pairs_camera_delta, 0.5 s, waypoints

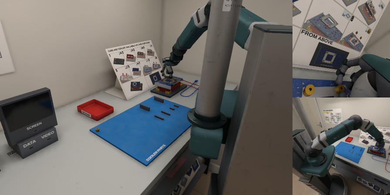R 133 -122 1221, -2 90 43, -26 -42 87, 2, tips 9 33 107, 27 55 108, 7 44 69. Base. Camera 478, 2 -90 -43

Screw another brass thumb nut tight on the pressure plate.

position x=+0 y=+0 z=+0 rotation rx=+0.0 ry=-0.1 rz=+0.1 grip=-2 thumb thumb_x=+7 thumb_y=+6 thumb_z=-2 index index_x=-4 index_y=-6 index_z=-2 middle middle_x=+0 middle_y=+0 middle_z=-1 | base forward=+0 left=+0 turn_left=+0.0
